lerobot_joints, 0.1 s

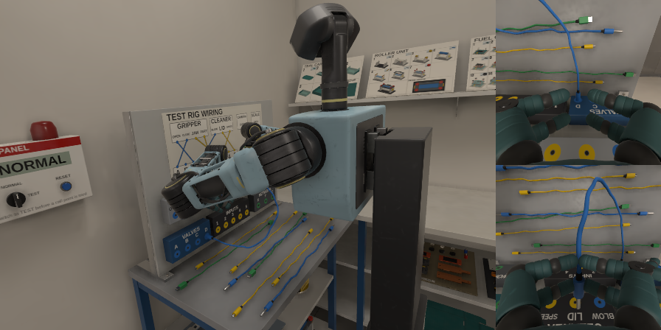R joints 67 46 -64 111 79 -104 -30, 443 -171 268, 0 1 -100, 0 100 1, 0, tips 19 -8 108, 19 8 107, -19 12 107, -19 -11 107. L joints 67 13 -72 85 63 -98 -24, 484 2 210, 5 -1 -100, 0 100 -1, 20, tips 19 18 109, 19 -18 109, -19 -18 110, -19 18 109. Torso joints 862. Base. Camera -187 670 602, 60 -77 -23, -80 -60 -8
{"right_j1.pos": 67.5, "right_j2.pos": 45.7, "right_j3.pos": -64.0, "right_j4.pos": 110.9, "right_j5.pos": 78.7, "right_j6.pos": -103.9, "right_j7.pos": -29.9, "right_grip.pos": 0, "right_thumb_x.pos": 18.6, "right_thumb_y.pos": -7.5, "right_thumb_z.pos": 107.9, "right_index_x.pos": 18.6, "right_index_y.pos": 7.9, "right_index_z.pos": 106.9, "right_middle_x.pos": -18.6, "right_middle_y.pos": 12.4, "right_middle_z.pos": 107.4, "right_ring_x.pos": -18.6, "right_ring_y.pos": -11.3, "right_ring_z.pos": 107.2, "left_j1.pos": 66.6, "left_j2.pos": 12.7, "left_j3.pos": -71.6, "left_j4.pos": 85.0, "left_j5.pos": 63.1, "left_j6.pos": -98.3, "left_j7.pos": -23.8, "left_grip.pos": 18, "left_thumb_x.pos": 18.6, "left_thumb_y.pos": 18.2, "left_thumb_z.pos": 109.2, "left_index_x.pos": 18.6, "left_index_y.pos": -17.9, "left_index_z.pos": 109.1, "left_middle_x.pos": -18.6, "left_middle_y.pos": -18.0, "left_middle_z.pos": 109.5, "left_ring_x.pos": -18.6, "left_ring_y.pos": 17.9, "left_ring_z.pos": 109.0, "t1.pos": 862.2, "forward.pos": 0.0, "left.pos": 0.0, "turn_left.pos": 0.0}

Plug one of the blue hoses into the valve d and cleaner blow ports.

{"right_j1.pos": 67.7, "right_j2.pos": 44.5, "right_j3.pos": -64.3, "right_j4.pos": 109.9, "right_j5.pos": 78.3, "right_j6.pos": -103.9, "right_j7.pos": -29.7, "right_grip.pos": 0, "right_thumb_x.pos": 18.6, "right_thumb_y.pos": 6.0, "right_thumb_z.pos": 96.3, "right_index_x.pos": 18.6, "right_index_y.pos": -9.7, "right_index_z.pos": 90.2, "right_middle_x.pos": -18.6, "right_middle_y.pos": -6.9, "right_middle_z.pos": 89.9, "right_ring_x.pos": -18.6, "right_ring_y.pos": 7.4, "right_ring_z.pos": 89.9, "left_j1.pos": 70.9, "left_j2.pos": 17.2, "left_j3.pos": -68.5, "left_j4.pos": 92.4, "left_j5.pos": 70.3, "left_j6.pos": -105.1, "left_j7.pos": -21.0, "left_grip.pos": 18, "left_thumb_x.pos": 18.6, "left_thumb_y.pos": 18.0, "left_thumb_z.pos": 109.2, "left_index_x.pos": 18.6, "left_index_y.pos": -17.8, "left_index_z.pos": 109.2, "left_middle_x.pos": -18.6, "left_middle_y.pos": -18.4, "left_middle_z.pos": 109.4, "left_ring_x.pos": -18.6, "left_ring_y.pos": 18.3, "left_ring_z.pos": 109.1, "t1.pos": 861.2, "forward.pos": 0.1, "left.pos": 0.0, "turn_left.pos": 0.0}
